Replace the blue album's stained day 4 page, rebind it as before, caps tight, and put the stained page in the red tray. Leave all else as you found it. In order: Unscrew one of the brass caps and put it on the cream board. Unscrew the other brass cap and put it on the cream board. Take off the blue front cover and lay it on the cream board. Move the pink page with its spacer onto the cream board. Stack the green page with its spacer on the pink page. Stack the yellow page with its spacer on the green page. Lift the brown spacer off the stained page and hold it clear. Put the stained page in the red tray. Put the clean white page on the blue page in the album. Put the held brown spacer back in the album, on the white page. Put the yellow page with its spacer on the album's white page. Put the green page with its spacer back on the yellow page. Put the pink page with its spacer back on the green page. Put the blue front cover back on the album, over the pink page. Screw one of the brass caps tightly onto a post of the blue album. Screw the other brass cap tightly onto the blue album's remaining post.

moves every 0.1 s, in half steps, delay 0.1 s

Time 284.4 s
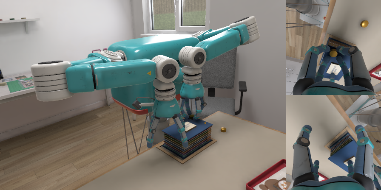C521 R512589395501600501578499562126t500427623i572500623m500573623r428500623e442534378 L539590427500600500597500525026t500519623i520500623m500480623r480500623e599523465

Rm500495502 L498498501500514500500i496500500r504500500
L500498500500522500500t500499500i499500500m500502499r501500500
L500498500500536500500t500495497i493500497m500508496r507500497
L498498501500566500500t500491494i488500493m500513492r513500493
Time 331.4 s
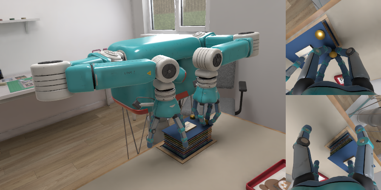C521 R512589395501600501578498562126t500427623i572500623m500572623r428500623e442533379 L548589414500600500557500582019t500516624i516500623m500483623r484500623e601535464

L498496501500408500500t500506500i506500500m500494500r494500500
L498498501500394500500t500506500
Rm500496502 L498498501498392501500m500497501
L498498501498392501500
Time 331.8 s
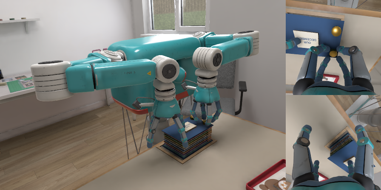C521 R512589395501600501578499562126t500427623i572500623m500573623r428500623e442534378 L548589414500600500483500599030t500522623i522500623m500478623r479500623e601534464

L499498503500392500500
L501498502500392500500e502502499
L500498500500390500500
L498498501501392502500
